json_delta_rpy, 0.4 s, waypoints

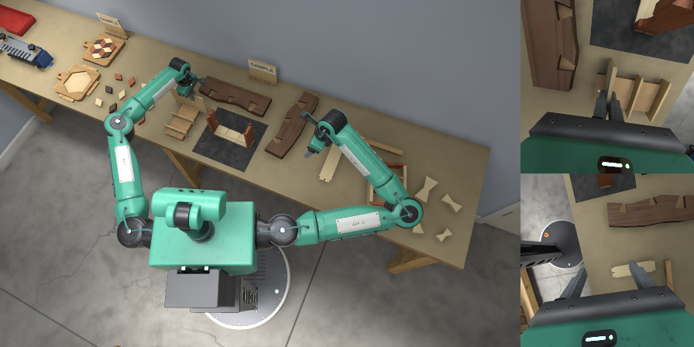R 409 -369 1104, 11 25 -96, 90 -44 0, 80. L 774 170 941, 0 -1 -100, -91 42 0, 6. Base. Camera -155 -253 2204, 38 7 -92, 0 -100 -7

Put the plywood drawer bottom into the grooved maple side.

{"right": {"position": {"x": -0.1, "y": 0.0, "z": 0.0}}, "left": {"position": {"x": -18.3, "y": -21.4, "z": 142.6}, "rotation": {"roll": 0.5, "pitch": 0.0, "yaw": -0.5}, "grip": 0.00}}
